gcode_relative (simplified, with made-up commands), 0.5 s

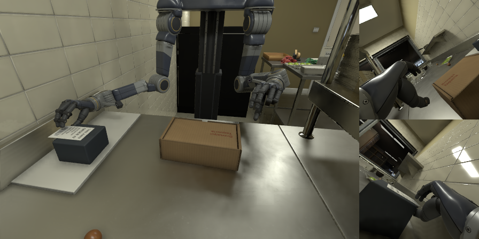R 626 -460 91, 84 -13 -53, 52 -8 85, 26, tips 15 26 125, 23 67 126, 6 67 126, -10 40 66, -21 39 60. L 527 167 151, 67 -32 -67, -60 29 -75, 72, tips 16 -3 124, 24 -90 125, 7 -90 125, -9 -41 66, -21 -39 59. Base. Camera 1100 17 404, -87 -15 -46, -17 99 0

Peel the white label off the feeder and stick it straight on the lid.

T1 G91 G1 X0.0 Y0.0 Z0.0 A0.0 B0.0 C0.0 S10.9
T1 M100 (thumb) -0.3 4.5 -0.7
T1 M100 (index) 0.1 -10.8 0.1
T1 M100 (middle) 0.0 -11.2 0.0
T2 G91 G1 X0.0 Y0.0 Z0.0 A0.0 B0.0 C0.0 S72.5
